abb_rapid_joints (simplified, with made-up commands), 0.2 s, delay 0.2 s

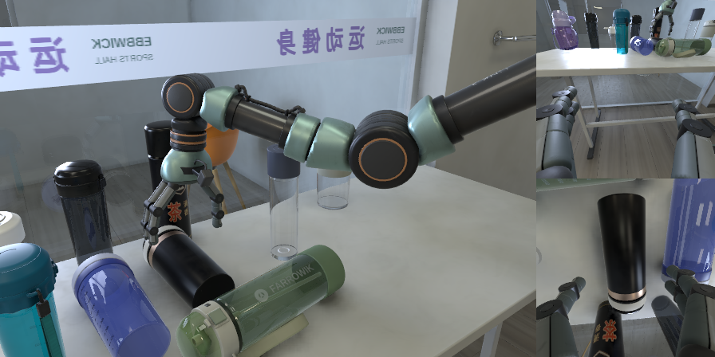R joints 51 7 56 9 -102 -52, 671 -280 122, 10 8 -99, 65 75 12, 112, tips 0 -66 145, 12 64 147, -12 64 147. L joints -11 38 72 134 -62 -26, 465 336 16, 62 -77 -17, -78 -62 -4, 126, tips 0 75 145, 12 -74 147, -12 -74 147. Torso joints 665. Camera 381 329 471, 20 -91 -37, -98 -21 -2
T_ROB_R: MoveAbsJ [51.2,6.7,56.5,9.3,-102.4,-51.7], v10, fine, tool0;
T_ROB_R: g_MoveTo 112.2;
T_ROB_R: Set_thumb [0.0,-65.6,145.5];
T_ROB_R: Set_index [11.5,63.9,147.0];
T_ROB_R: Set_middle [-11.5,63.7,146.7];
T_ROB_L: MoveAbsJ [-10.9,38.2,71.6,134.1,-61.8,-25.6], v10, fine, tool0;
T_ROB_L: g_MoveTo 126.1;
T_ROB_L: Set_thumb [0.0,75.2,145.4];
T_ROB_L: Set_index [11.5,-74.1,146.5];
T_ROB_L: Set_middle [-11.5,-74.1,146.5];
Set_torso [665.3];

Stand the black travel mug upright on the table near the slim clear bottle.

T_ROB_R: MoveAbsJ [50.7,6.5,54.3,9.1,-99.8,-51.9], v50, fine, tool0;
T_ROB_R: g_MoveTo 112.0;
T_ROB_R: Set_index [11.5,63.5,146.8];
T_ROB_R: Set_middle [-11.5,63.5,146.5];
